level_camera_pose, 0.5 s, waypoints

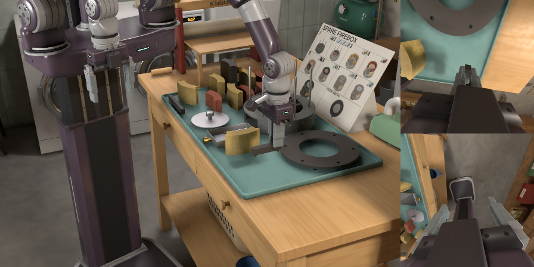R -250 489 1244, 0 100 0, -81 0 -58, 94. L 186 671 1285, 0 100 1, 35 1 -94, 15. Base. Camera 792, -2 45 90, 100 4 0
R438622561500600500419500442094 L546668571500600501535501406015 B500500500

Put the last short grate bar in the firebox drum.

R437622561500600500419500442094 L549648579500600500535500406000
